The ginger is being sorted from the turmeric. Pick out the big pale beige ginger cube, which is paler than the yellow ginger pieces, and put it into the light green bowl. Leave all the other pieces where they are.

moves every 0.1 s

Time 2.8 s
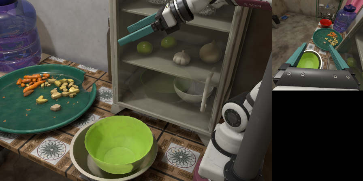C536 R495581426417553518523504597080

hold
R494504501
R484509503500501499500
R472518505499501498500
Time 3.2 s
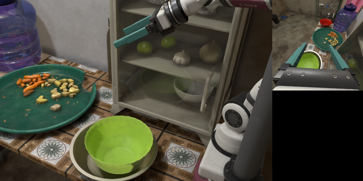C536 R491584426418554518524503597080

R462525508499501497500
R458533512499502496500
R459536515499503495500
R463538517499503495500
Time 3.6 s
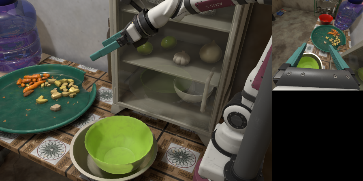C536 R474597431422560519526504596080

R465540518499503494495
R467542520499504494500
R469543522499504494491
R472543522498504494500
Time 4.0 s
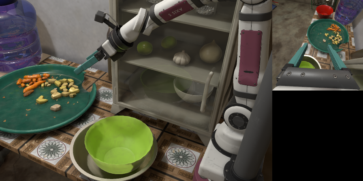C536 R461615439429567521531503595071

R473544523498504493495
R474545524499504493500
R475545525499504494496
R476545525499504494500
